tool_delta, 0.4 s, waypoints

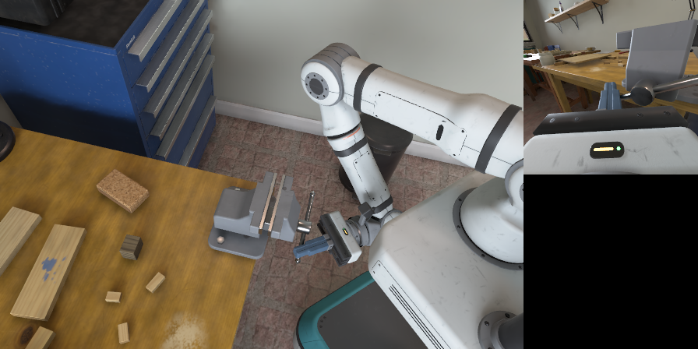R 121 788 363, -93 -2 -37, -37 -1 93, 0. Camera 823, 4 81 58, 100 -5 0

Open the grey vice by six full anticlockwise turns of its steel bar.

R461565451500499500500
